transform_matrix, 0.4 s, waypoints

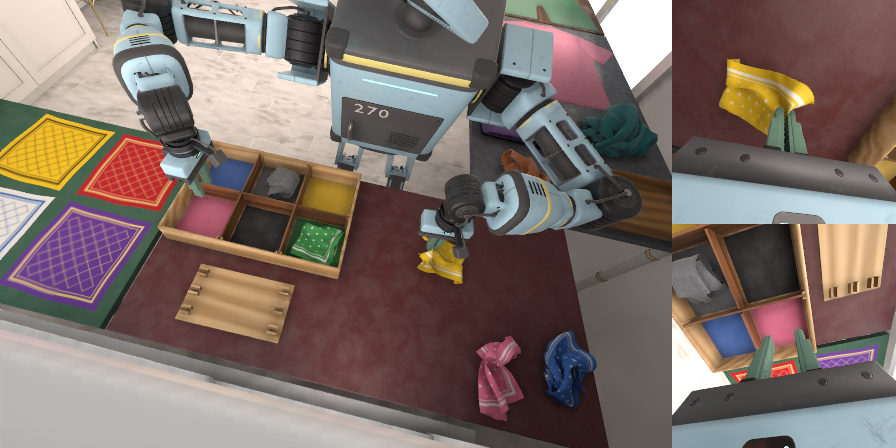R 420 -390 213, 1 1 -100, 100 -1 1, 30. L 377 182 116, 0 6 -100, 4 -100 -6, 3. Base. Camera 785 -43 793, -51 -4 -86, -22 97 9
right matrix: 0.006 1.000 0.010 0.420 1.000 -0.006 0.007 -0.390 0.007 0.010 -1.000 0.213; gripper: 0.030
left matrix: 0.999 0.044 0.001 0.377 0.044 -0.997 0.056 0.182 0.003 -0.056 -0.998 0.116; gripper: 0.003
base: 0.000 0.000 0.000

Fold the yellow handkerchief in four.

right matrix: 0.006 1.000 0.010 0.419 1.000 -0.006 0.007 -0.390 0.008 0.010 -1.000 0.213
left matrix: 1.000 0.009 0.003 0.376 0.008 -0.993 0.120 0.130 0.004 -0.120 -0.993 0.089
